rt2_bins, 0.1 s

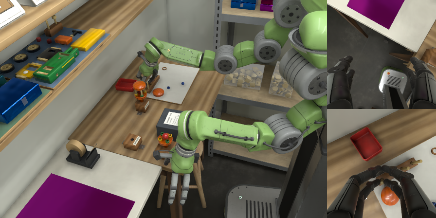R 680 -285 74, 33 -26 -91, -62 -79 0, 0, tips 18 -7 147, 18 8 147, -18 12 147, -18 -10 147. L 430 342 151, 25 7 -97, 26 -96 0, 126, tips 18 74 147, 18 -74 147, -18 -74 147, -18 74 147. Base. Camera 304 907 979, 18 -73 -66, -98 -18 -7

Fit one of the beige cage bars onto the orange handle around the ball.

0 128 128 131 128 128 128 255 128 132 126 128 124 126 128 123 126 128 133 125 128 128 128 128 128 128 0 128 128 128 128 128 128 128 128 128 128 128 128 128 128 128
